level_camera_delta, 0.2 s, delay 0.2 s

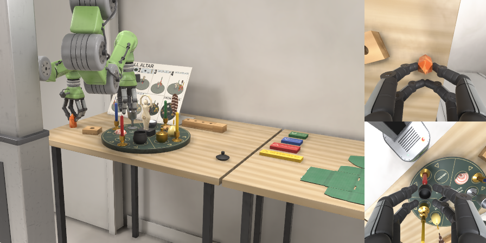R -209 398 1615, 0 100 0, -34 0 94, 29, tips 19 -23 146, 18 22 146, -18 22 146, -18 -22 146. L -492 520 1930, 0 100 0, -89 0 45, 22, tips 19 18 146, 18 -19 146, -18 -6 141, -18 5 141. Base. Camera 563, 0 27 96, 100 -1 0

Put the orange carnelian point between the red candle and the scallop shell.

R510502498500500500512t500494500i500507500m500506500r500494500 L500491500500500500485t500480491i500529487m500513494r500487494 B500500500
